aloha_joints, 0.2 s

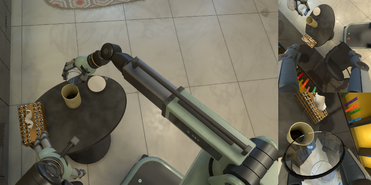R joints 10 77 171 48 -55 -51, 746 -138 902, 53 53 -66, 72 13 68, 14, tips 0 -32 144, 12 -2 144, -12 0 145. L joints 1 115 11 15 -103 0, 490 114 1152, 21 -25 -94, -97 5 -23, 126, tips 0 75 145, 12 -74 147, -12 -74 147. Torso joints 688. Camera 337 112 1880, 12 -36 -93, -80 -58 12
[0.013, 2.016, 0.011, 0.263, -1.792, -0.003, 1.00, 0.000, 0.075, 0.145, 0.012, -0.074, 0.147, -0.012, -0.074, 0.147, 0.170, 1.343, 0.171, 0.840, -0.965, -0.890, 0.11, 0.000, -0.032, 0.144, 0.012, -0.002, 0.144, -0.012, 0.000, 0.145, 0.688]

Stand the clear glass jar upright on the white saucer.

[0.013, 2.016, 0.010, 0.262, -1.792, -0.002, 1.00, 0.000, 0.075, 0.145, 0.012, -0.074, 0.147, -0.012, -0.074, 0.147, 0.213, 1.329, 0.177, 0.907, -1.038, -0.750, 0.00, 0.000, -0.017, 0.141, 0.012, -0.016, 0.139, -0.012, -0.015, 0.139, 0.688]
